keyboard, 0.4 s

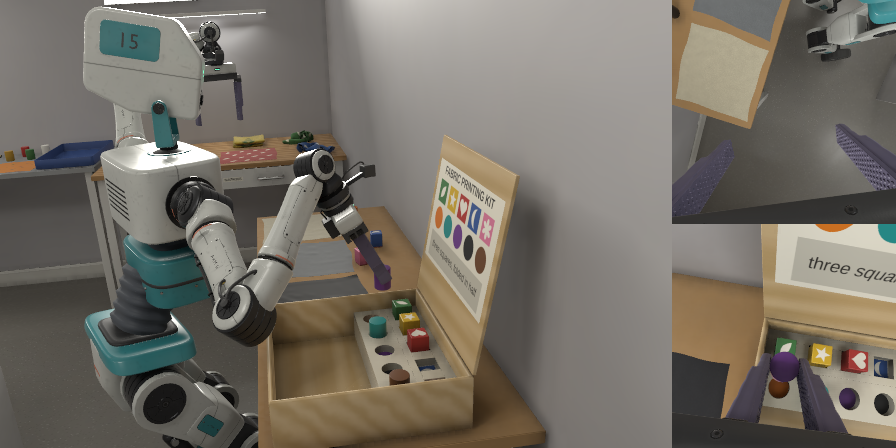R 66 478 1064, 46 88 8, 16 1 -99, 33. L -380 264 1820, 0 100 -1, -82 -1 -57, 128. Base. Camera 642, -2 33 94, 100 5 0

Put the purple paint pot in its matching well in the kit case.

R> a7 f1 s76 e1 x6
